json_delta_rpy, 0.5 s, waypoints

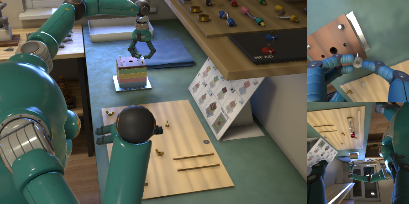R 302 -243 332, 8 76 -64, -100 10 -1, 126, tips 0 -75 146, 12 74 147, -12 74 147. L 519 572 149, -2 0 -100, 83 -55 -1, 14, tips 0 17 129, 12 -14 131, -12 -14 130. Base. Camera 173 -983 877, 21 83 -52, 97 -25 0

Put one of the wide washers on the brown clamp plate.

{"right": {"position": {"x": -0.1, "y": 0.1, "z": 0.1}, "thumb": {"thumb_x": 0.0, "thumb_y": 0.1, "thumb_z": 0.0}, "index": {"index_x": 0.0, "index_y": -0.1, "index_z": 0.0}, "middle": {"middle_x": 0.0, "middle_y": -0.1, "middle_z": 0.0}}, "left": {"position": {"x": 1.9, "y": 2.5, "z": -20.4}, "rotation": {"roll": 0.0, "pitch": -0.1, "yaw": 0.1}, "grip": 0.00, "thumb": {"thumb_x": 0.0, "thumb_y": -2.8, "thumb_z": -1.4}, "index": {"index_x": 0.0, "index_y": 2.7, "index_z": -1.1}, "middle": {"middle_x": 0.0, "middle_y": 2.7, "middle_z": -1.1}}}
